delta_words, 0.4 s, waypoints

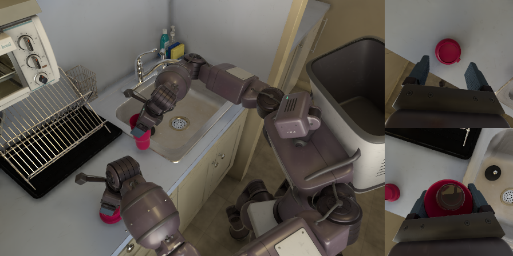R -157 705 688, -54 84 7, 13 0 99, 74. L -206 751 410, -33 94 6, 16 -1 99, 77. Camera 1764, 4 72 70, 100 -6 0

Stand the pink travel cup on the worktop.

R left 29 down 1 near 88 ccw 14 close 4 L down 1 tipaway 0
